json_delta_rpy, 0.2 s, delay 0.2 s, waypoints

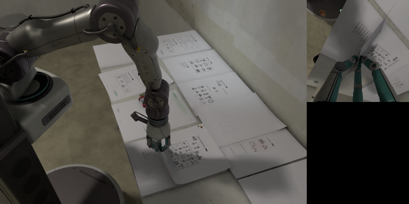R 190 -348 85, 2 -4 -100, 80 -59 4, 0, tips 0 -7 125, 5 3 125, -6 4 124. Camera -283 -558 776, 65 32 -69, 44 -90 0

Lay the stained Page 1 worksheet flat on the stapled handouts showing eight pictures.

{"arm": {"position": {"x": -19.6, "y": 19.5, "z": -17.2}, "rotation": {"roll": -0.1, "pitch": 0.2, "yaw": 0.0}, "thumb": {"thumb_x": 0.0, "thumb_y": 9.0, "thumb_z": -5.2}, "index": {"index_x": -8.0, "index_y": -4.0, "index_z": -4.3}, "middle": {"middle_x": 8.2, "middle_y": -4.6, "middle_z": -4.8}}}
